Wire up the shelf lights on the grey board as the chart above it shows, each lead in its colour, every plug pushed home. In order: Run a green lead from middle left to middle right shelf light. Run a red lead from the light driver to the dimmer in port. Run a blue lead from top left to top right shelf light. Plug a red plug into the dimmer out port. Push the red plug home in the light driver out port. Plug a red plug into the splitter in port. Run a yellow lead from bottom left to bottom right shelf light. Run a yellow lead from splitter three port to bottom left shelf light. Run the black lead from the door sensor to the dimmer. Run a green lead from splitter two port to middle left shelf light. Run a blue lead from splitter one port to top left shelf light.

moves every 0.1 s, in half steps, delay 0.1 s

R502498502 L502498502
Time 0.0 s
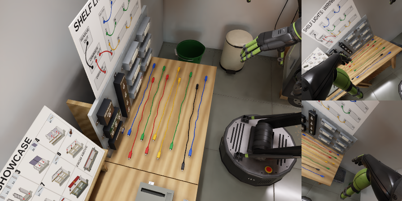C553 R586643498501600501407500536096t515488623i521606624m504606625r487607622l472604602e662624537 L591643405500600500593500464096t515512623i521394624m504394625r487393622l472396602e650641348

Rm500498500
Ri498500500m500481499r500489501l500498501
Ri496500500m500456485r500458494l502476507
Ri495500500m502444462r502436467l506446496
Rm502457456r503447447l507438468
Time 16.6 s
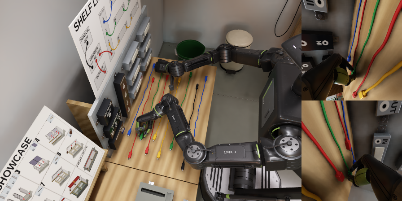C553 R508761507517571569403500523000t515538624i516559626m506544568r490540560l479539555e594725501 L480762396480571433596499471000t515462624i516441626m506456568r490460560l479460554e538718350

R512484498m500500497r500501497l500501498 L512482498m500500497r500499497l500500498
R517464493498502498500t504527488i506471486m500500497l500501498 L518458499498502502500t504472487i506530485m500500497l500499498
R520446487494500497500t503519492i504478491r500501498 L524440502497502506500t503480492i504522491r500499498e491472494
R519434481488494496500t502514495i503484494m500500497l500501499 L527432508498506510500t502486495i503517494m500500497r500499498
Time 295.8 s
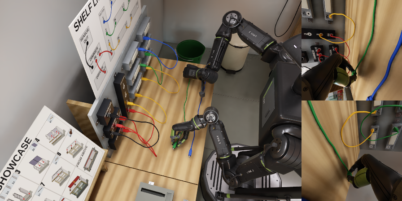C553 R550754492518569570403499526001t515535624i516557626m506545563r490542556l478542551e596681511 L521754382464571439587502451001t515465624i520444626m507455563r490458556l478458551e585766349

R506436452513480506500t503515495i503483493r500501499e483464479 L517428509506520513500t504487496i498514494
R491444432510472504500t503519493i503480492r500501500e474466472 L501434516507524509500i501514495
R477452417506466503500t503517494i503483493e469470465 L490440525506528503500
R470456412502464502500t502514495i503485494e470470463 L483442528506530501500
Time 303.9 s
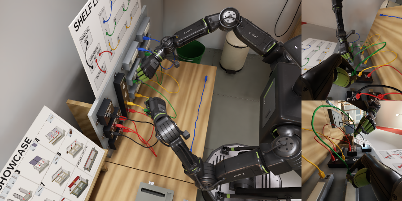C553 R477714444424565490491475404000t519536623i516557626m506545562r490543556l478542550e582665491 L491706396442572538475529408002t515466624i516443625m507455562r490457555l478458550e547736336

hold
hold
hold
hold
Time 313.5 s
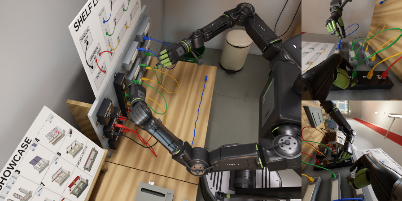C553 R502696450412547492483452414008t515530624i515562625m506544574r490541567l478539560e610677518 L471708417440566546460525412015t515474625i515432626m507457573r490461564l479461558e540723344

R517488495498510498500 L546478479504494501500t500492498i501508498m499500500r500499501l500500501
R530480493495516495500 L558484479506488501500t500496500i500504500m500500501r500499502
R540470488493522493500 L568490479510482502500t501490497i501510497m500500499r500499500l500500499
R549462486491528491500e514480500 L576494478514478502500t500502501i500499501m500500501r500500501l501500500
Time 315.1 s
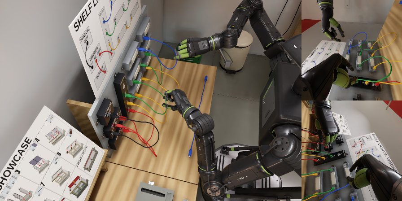C553 R525681447424561524440448439008t515530624i515562625m506544574r490541567l478539560e614666517 L509703405424555534491542410008t515470624i515437626m506457574r490460566l479461560e558748333

B481501500
L509494497500500502500 B475501500
B480501499
hold
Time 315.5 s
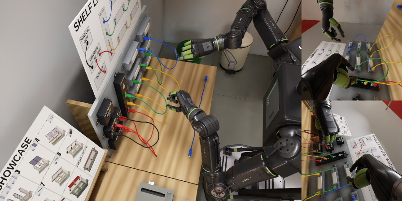C553 R533680444424560524440448439008t515530624i515562625m506544574r490541567l478539560e623665514 L517703403424555534490542410008t515470624i515437626m506457574r490460566l479461560e566748330

hold
hold
hold
hold
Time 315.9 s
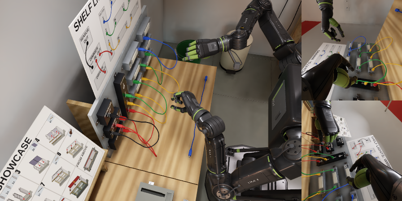C553 R532681444424561524439449439008t515530624i515562625m506544574r490541567l478539560e623666514 L516703403424556534491542410008t515470624i515437626m506457574r490460566l479461560e566748331

hold
hold
hold
hold
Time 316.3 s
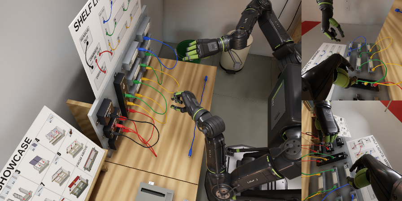C553 R534680444424560524440448439008t515530624i515562625m506544574r490541567l478539560e623666514 L518703403424555534490542410008t515470624i515437626m506457574r490460566l479461560e566748330

hold
R505502507500504498500t500498500i500502500 L501504496502494500500t500501500i500498500
R510508516501510494500 L499514494504488499500
R509520530500516490500t500499500 L495530491507480495500
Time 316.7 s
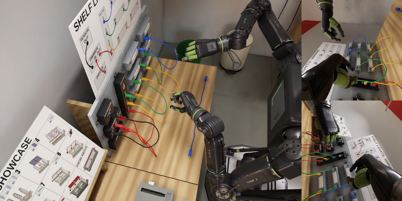C553 R533681445426562526437449441009t515530624i516563625m506544574r490541567l478539560e623665514 L517704402423555532493543410008t515470624i516436626m506457575r490460566l479461560e567750331

R509528544498522486500 L490542488507472495500
R510534550499526484500 L488548488509468495500
R512536553501526484500 L490550488509466493500
R516540549503528482500e504496501 L494544487505464495500e543532521
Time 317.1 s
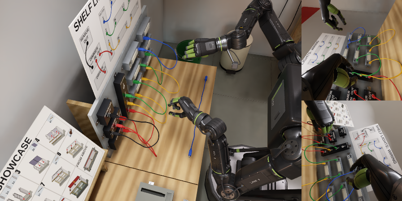C553 R536689456438569537423456453010t515529624i516564625m506544574r490541567l478539560e625667515 L514714400420557519514548413009t515471624i516435626m506457575r490460566l479461560e578759334

R519544544507528483500e495492495 L500532486501464496500e526518512
R523548534510528485500e483494491 L508520485498464498500e507504505
R526552528512530486500e474496488 L515510484494464499500e490494500
R528554525514530486500e468496485 L519506485492464499500e477486502
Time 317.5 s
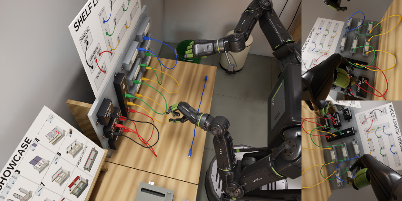C553 R541699466456573553410468469010t515529624i516564625m506544574r490541567l478539560e623666514 L515721396420559497538547421009t515471624i516435626m506457575r490460566l479461560e580760336

R528554525514530486500e464496482 L519504485490464498500e470480507
R528556525514530486500 L519504485490464498500e471482516
R528558525512528486500 L519506483490466496500e483490530
R528564527506526485500 L521514481491468491500e496496540
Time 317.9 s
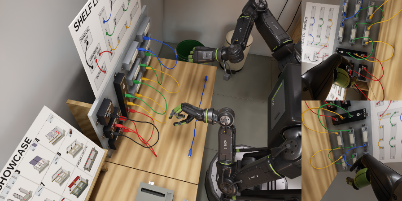C553 R547712473477570568403481488010t515529624i516564625m506544574r490541567l478539560e615666511 L519723392425559471559542431009t515471624i516435626m506457575r490460566l479461560e575757339

R528570527503524482500 L526520480490470486500
R528576527497522483500 L528526476491472480500
R528580527495520483500 L528530474492472476500
R530580527494520485500e495534507 L528534474492472474500
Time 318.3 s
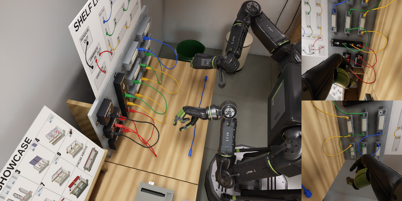C553 R554729480499571570400493505010t515529624i516564625m506544574r490541567l478539560e611674511 L525728387441565452578529444009t515471624i516435626m506457575r490460566l479461560e576757347

R533576523494520487500e495532505 L529538472494474475500e538520543
R542564515497518491500e495532505 L534550467494476477500e572536544
R553554509501518496500e493532503 L540564464491476478500e581538527
R553548500504514501500e488532498 L536572465493478483500e569532501
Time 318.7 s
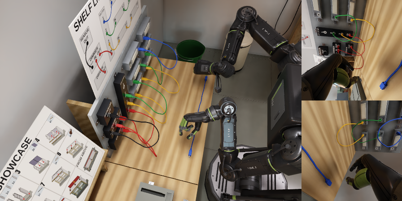C553 R563745485515573567402502520010t515529624i516564625m506544574r490541567l478539560e610681512 L533739380465571439591511460009t515471624i516435626m506457575r490460566l479461560e589763354

R543542497506510501500 L529570472494484485500
R525534496504506501500 L515554482495490491500
R511524498502504500500 L506536491497494495500
R504512501 L503518496
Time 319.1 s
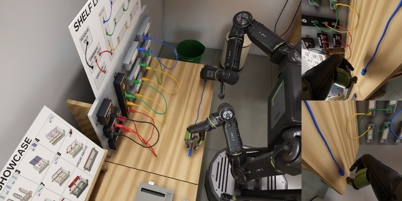C553 R571754485519571568404500526010t515529624i516564625m506544574r490541567l478539560e608686511 L538753375478571433595500470009t515471624i516435626m506457575r490460566l479461560e597767351

hold
hold
hold
hold
hold
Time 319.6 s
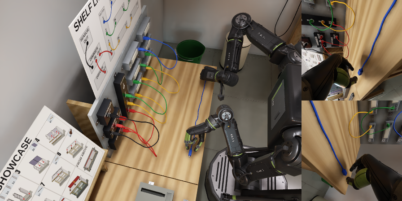C553 R571755485519571568404500527010t515529624i516564625m506544574r490541567l478539560e608687511 L538754375479570432595500470009t515471624i516435626m506457575r490460566l479461560e598768351

R499496496
hold
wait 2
R500502500 L498504498500502500500
R497508504 L496510497
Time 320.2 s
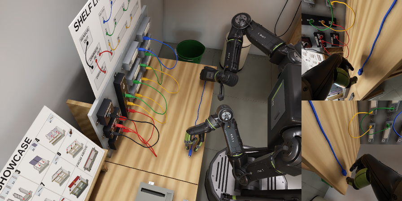C553 R571755485519571568404500527010t515529624i516564625m506544574r490541567l478539560e608687511 L538755375479570432595500470009t515471624i516435626m506457575r490460566l479461560e598768350

R497514504500500498500 L496516497500502498500
R498518502 L498518498
R498518500 L500518498500502500500
R500516500 L500518498
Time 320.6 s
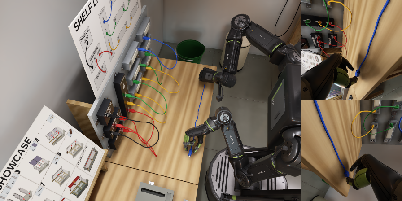C553 R570759486520571568404501527010t515529624i516564625m506544574r490541567l478539560e607689511 L537759375478571432595499468009t515471624i516435626m506457575r490460566l479461560e600769348

R500510498500498500500 L500514498
R503508496 L500508498
hold
hold
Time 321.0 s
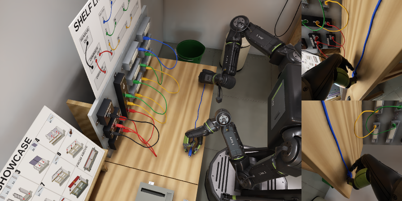C553 R570761486520571568404501526010t515529624i515564625m506544574r490541567l478539560e607690511 L537761375478570433595499468009t515471624i516435626m506457575r490460566l479461560e601769347

Rt500505500i500497500 Lt500495500i500506500
hold
Ri500496500 Li500506500
Rt500504500i500495500 Lt500495500i501507500
Rt500504500 L502498498t500495499i501507498
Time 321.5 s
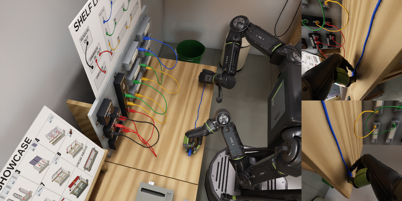C553 R570761486519571568404501526005t515534624i515563626m506544574r490541567l478539560e607690511 L537761375478571433595499468003t515467625i516441626m506457574r490460566l479461560e601769347

Rt500504500i501494500 Lt501483494i503518493m500500497r500500497l500500498
Rt500502500i501493499 Lt503472487i505528485l501500497
Rt501506498i502491497r500500499l501500499 Lt503471487m500500497
Rt502518493i504480492m500500497r500500497l501500497 Lt502480492i503519491m500500497r500500497l501499497
